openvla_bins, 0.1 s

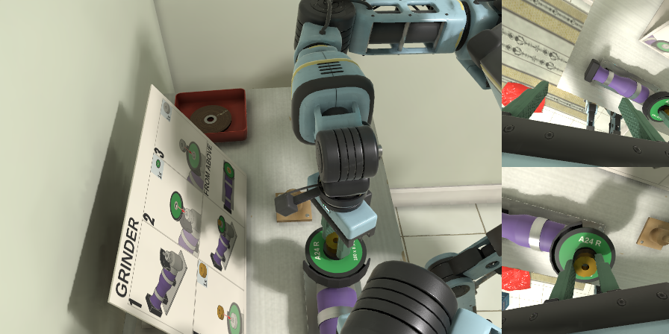R 137 119 825, 6 65 75, -47 -65 60, 31. L 126 255 544, 7 66 75, -23 -72 65, 110. Base. Camera 840, -7 -66 -75

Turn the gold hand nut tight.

128 128 128 130 156 159 0 128 128 128 128 128 128 255 128 128 128
